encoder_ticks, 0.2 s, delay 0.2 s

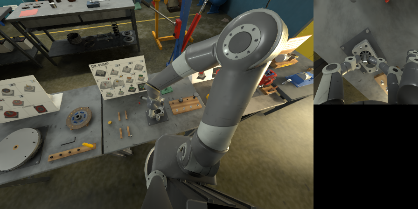R joints 9 26 51 133 -47 41 73, 359 233 80, 0 0 -100, 98 -21 0, 20, tips 0 -26 173, 30 117 164, 0 17 173, -30 117 163. Torso joints 759. Base. Head 8 60. Camera 7 166 791, 50 7 -87, 14 -99 0
2145,2347,2631,3566,1512,2514,2874,20,0,-26,173,30,117,164,0,17,173,-30,117,163,759,0,0,2048,2139,2730

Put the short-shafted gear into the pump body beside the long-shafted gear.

2296,2288,2708,3551,1589,2579,2695,51,0,-38,176,30,124,157,0,36,178,-30,124,157,759,0,0,2048,2139,2729
